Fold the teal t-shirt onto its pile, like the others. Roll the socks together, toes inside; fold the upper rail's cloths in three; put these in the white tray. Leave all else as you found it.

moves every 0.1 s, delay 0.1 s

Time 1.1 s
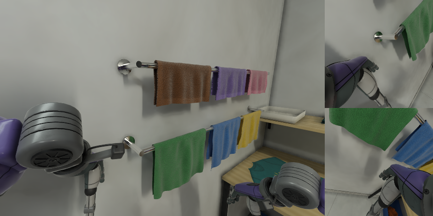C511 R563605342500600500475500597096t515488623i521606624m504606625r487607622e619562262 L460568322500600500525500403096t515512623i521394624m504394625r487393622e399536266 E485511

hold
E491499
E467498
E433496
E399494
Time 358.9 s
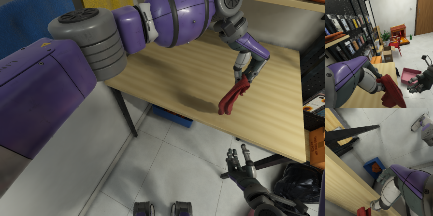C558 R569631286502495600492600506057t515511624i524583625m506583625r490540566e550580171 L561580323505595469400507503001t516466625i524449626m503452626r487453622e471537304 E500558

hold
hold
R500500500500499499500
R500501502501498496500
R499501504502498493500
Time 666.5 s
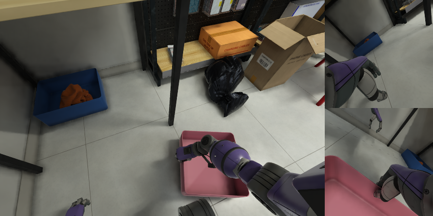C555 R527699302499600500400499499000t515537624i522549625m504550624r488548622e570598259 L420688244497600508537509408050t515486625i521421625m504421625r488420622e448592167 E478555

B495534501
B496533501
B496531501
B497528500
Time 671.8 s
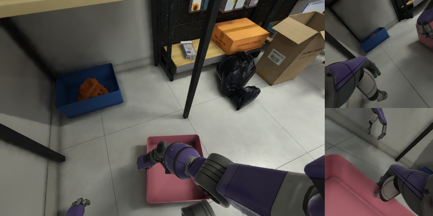C555 R479701292500600500401500485000t516537625i522551626m504550624r488548621e535598264 L420688244497600508537509408050t515486625i521421625m504421625r488420622e446592166 E478555

Rt500499499i500501500m500503500r500502499
Rt500498499i500502500m500503500r500503500
Rt500492500i500512501m500509501r500507500
Rt499488501i499515501m500512501r500512500
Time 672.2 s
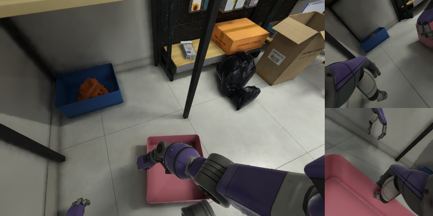C555 R479701292500600500401500485003t516534624i522553626m504553624r488550621e535598264 L420688244497600508537509408050t515486625i521421625m504421625r488420622e446592166 E478555

Rt499485500i499515500m500514500r500516501
Rt499484500i499517499m500515500r500518501
Rt500483500i500518499m500516501r500519501
Rt500483500i500518499m500519501r500521500
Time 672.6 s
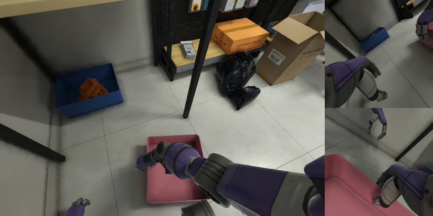C555 R479701292500600500401500485036t515519624i521571626m504569625r488568622e535598264 L420688244497600508537509408050t515486625i521421625m504421625r488420622e446592166 E478555

Rt500489500m500515500r500516500
Rt500496500
hold
Rt500501500
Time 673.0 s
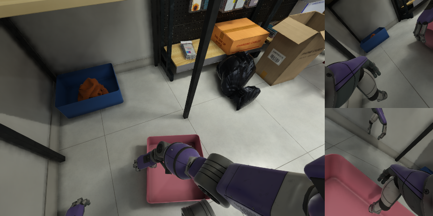C555 R479701292500600500401500485070t515503624i521588625m504588625r487589622e535598264 L420688244497600508537509408050t515486625i521421625m504421625r488420622e446592166 E478555

Rt500501500
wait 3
R500499500
R500496500
R501492500
R500487500
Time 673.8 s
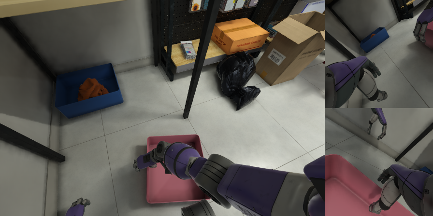C555 R479701292500600500401500485070t515504624i521589625m504589625r487589622e536598263 L420688244497600508537509408050t515486625i521421625m504421625r488420622e446592166 E478555

R500485500
R500485500
R501485500
R502485500
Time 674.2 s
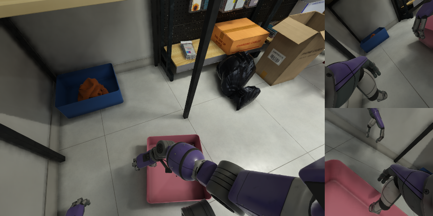C555 R479695292500600500401500485070t515504624i521589625m504589625r487589622e543600260 L420688244497600508537509408050t515486625i521421625m504421625r488420622e446592166 E478555

R506484500500501500500
R512483499500504500500
R520483499500508501500
R528485499500511502500
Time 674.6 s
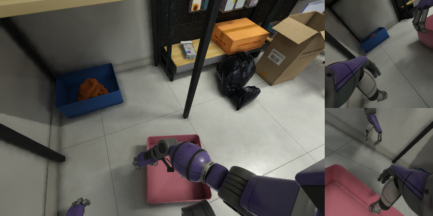C555 R481688292500600501401500487070t515504624i521589625m504589625r487589622e551601256 L420688244497600508537509408050t515486625i521421625m504421625r488420622e446592166 E478555

R534487499500512502500
R536487499500512502500
R537487499500513502500
R537487499500513502500
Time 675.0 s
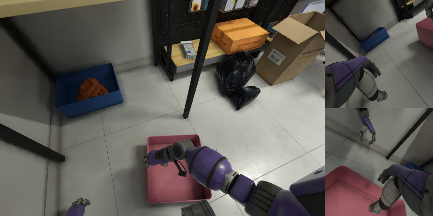C555 R494682292497600501400497504070t515504624i521589625m504589625r487589622e566601247 L420688244497600508537509408050t515486625i521421625m504421625r488420622e446592166 E478555

R536487499500513502500
R537487499501513502500
R536488498501512502500
R536488498500512502500
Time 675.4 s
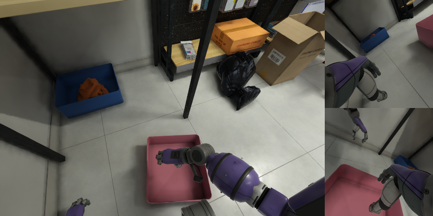C555 R509676291495600502403494523070t515504624i521589625m504589625r487589622e579597238 L420688244497600508537509408050t515486625i521421625m504421625r488420622e446592166 E478555

R533488499500511502500
R526491499500509501500
R516495499500506501500
R507498500
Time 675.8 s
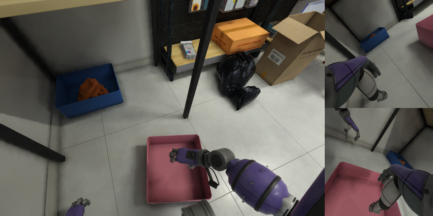C555 R522671291492600503408492537070t515504624i521589625m504589625r487589622e588591230 L420688244497600508537509408050t515486625i521421625m504421625r488420622e446592166 E478555

hold
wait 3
R499500500
hold
hold
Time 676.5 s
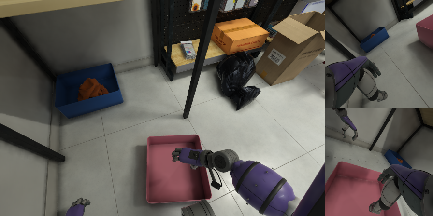C555 R524671291492600504409491539070t515504624i521589625m504589625r487589622e589591229 L420688244497600508537509408050t515486625i521421625m504421625r488420622e446592166 E478555

hold
R500499500 L500499500
R500497500 L500497500
R500494500e504492503 L500494500e500494500
R500490500e506487505 L500490500e501490500
R500486500e505484505 L500486500e501487500
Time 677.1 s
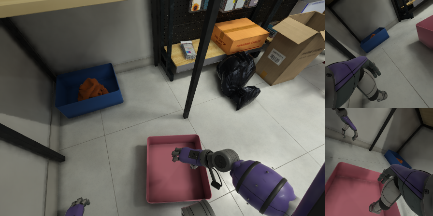C555 R524670291492600504409491539070t515504624i521589625m504589625r487589622e590590230 L420688244497600508537509408050t515486625i521421625m504421625r488420622e446592165 E478555

R500483500e504482504 L500483500e501485499
R500480501e504479504 L500480501e500482500
R500477501e504477504 L500478501e500479499
R500474501501500500500e505475503 L499474501e500478498
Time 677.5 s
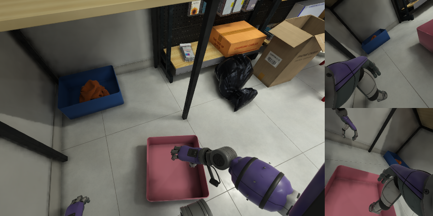C555 R523670293492600504409491539070t515504624i521589625m504589625r487589622e591590234 L419688247497600508537509408050t515486625i521421625m504421625r488420622e445593167 E478555

R500474500e505476502 L499473500e500477496
R500475500e503477501 L500475500501500500500e500478497
R500478500e501478502 L500478500e500479499
R500480500e501478502 L500480500e500479501
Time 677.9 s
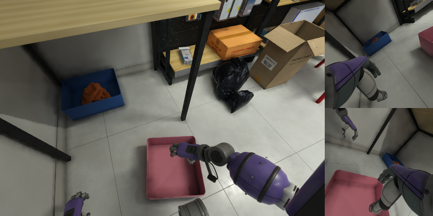C555 R522670297492600505409491539070t515504624i521589625m504589625r487589622e592591238 L418687250497600509537509408050t515486625i521421625m504421625r488420622e444594169 E478555

R500480500e501478502 L500480501e500479501
R500478501e501477502 L500479500e500479500
R500477500e501477502 L500478500e501479500
R499479500e500478502 L500479500e501479501
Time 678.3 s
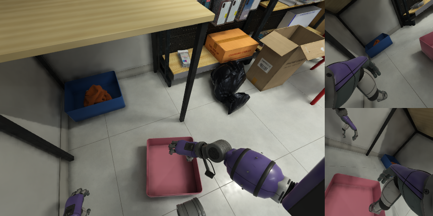C555 R520671300492600505409491539070t515504624i521589625m504589625r487589622e591591242 L416689254497600509537510408050t515486625i521421625m504421625r488420622e443595172 E478555

R499479500e500478502 L500479500e500479501
R500479500e500478502 L500479501e500479501
R500478500e501478501 L500478501e500479500
R500479500e500478501 L500478500e500479500
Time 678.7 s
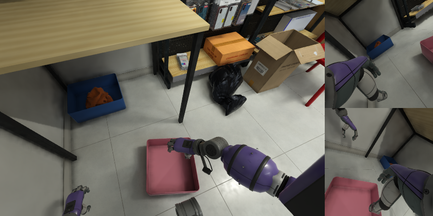C555 R519672303492600505409491539070t515504624i521589625m504589625r487589622e590592245 L415690257497600509537510408050t515486625i521421625m504421625r488420622e442596176 E478555

R500480500e500478501 L500480499e500479500
R500480500e500478501 L500480500e500479501
R500479500e501478501 L500479501e500479500
R500479500e501479501 L500479500e500480499
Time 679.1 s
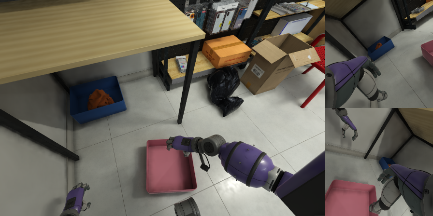C555 R518673306492600505409491539070t515504624i521589625m504589625r487589622e589593248 L414691259497600509537510408050t515486625i521421625m504421625r488420622e441598178 E478555

R501479500e501479501 L500479499e500480499
R500479500e501479501 L500479500e500480500
R500478500e501479501 L500478500e500480499
R500478500e501479501 L500479500e500480499
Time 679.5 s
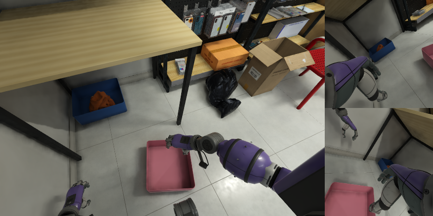C555 R517674308492600505409491539070t515504624i521589625m504589625r487589622e588593251 L413691262497600509537510408050t515486625i521421625m504421625r488420622e440598180 E478555

R500480500e501480501 L500480500e500480499
R500481500e500480501 L500480500e500481500
R500479500e501480501 L500479500e500481499
R500477500e502479501 L500477500e500480498
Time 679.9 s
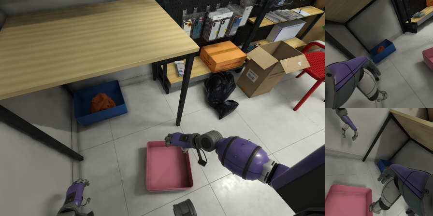C555 R516674310492600505409491539070t515504624i521589625m504589625r487589622e588593253 L412691264497600509537510408050t515486625i521421625m504421625r488420622e439599182 E478555

R500479500e501480501 L500479500e500481499
R500479500e501480501 L500479500e500481499
R500478500e501479501 L500479500e500480499
R500478500e501479502 L500479500e500480499
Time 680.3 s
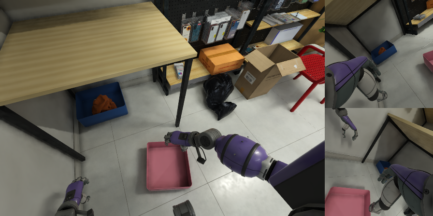C555 R516673312492600504409491539070t515504624i521589625m504589625r487589622e588593255 L412690265497600509537510408050t515486625i521421625m504421625r488420622e439599183 E478555

R500480501e501479502 L500480501e500480500
R500479501e501479502 L500478501e500480499
R500480500e500479501 L500479500e500480500
R500479499e500478501 L500479500e500479500
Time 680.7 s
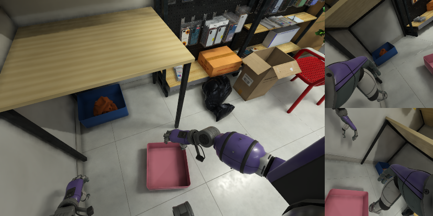C555 R515673314492600505409491539070t515504624i521589625m504589625r487589622e587593258 L411690267497600509537510408050t515486625i521421625m504421625r488420622e438599184 E478555

R499477500e501476501 L500477500e500478500
R500476500e501476502 L499477500e500478499
R500478500e500477502 L499478500e500478500
R500482499e499478502 L500482499e500479501
